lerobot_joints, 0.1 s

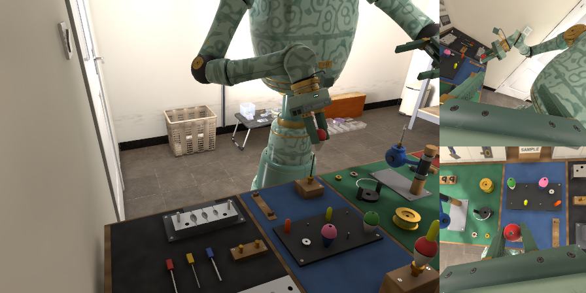R joints 6 36 -27 121 50 -95 -124, 404 -225 1008, 48 10 -87, 20 -98 0, 30. L joints 39 34 -43 88 -84 96 -84, 390 72 1172, -36 -91 -20, -87 25 42, 110. Torso joints 515. Base. Camera 919 -727 1337, -82 34 -47, 40 92 -1
{"right_j1.pos": 5.9, "right_j2.pos": 35.9, "right_j3.pos": -26.7, "right_j4.pos": 121.4, "right_j5.pos": 50.0, "right_j6.pos": -94.6, "right_j7.pos": -124.1, "right_grip.pos": 27, "left_j1.pos": 39.5, "left_j2.pos": 34.3, "left_j3.pos": -43.1, "left_j4.pos": 87.9, "left_j5.pos": -83.7, "left_j6.pos": 96.0, "left_j7.pos": -84.3, "left_grip.pos": 100, "t1.pos": 515.4, "forward.pos": 0.0, "left.pos": 0.0, "turn_left.pos": 0.0}

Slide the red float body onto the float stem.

{"right_j1.pos": 3.6, "right_j2.pos": 36.1, "right_j3.pos": -27.3, "right_j4.pos": 122.3, "right_j5.pos": 48.0, "right_j6.pos": -93.1, "right_j7.pos": -123.9, "right_grip.pos": 18, "left_j1.pos": 39.5, "left_j2.pos": 34.3, "left_j3.pos": -43.1, "left_j4.pos": 87.9, "left_j5.pos": -83.7, "left_j6.pos": 96.0, "left_j7.pos": -84.3, "left_grip.pos": 100, "t1.pos": 515.3, "forward.pos": 0.0, "left.pos": 0.0, "turn_left.pos": 0.0}
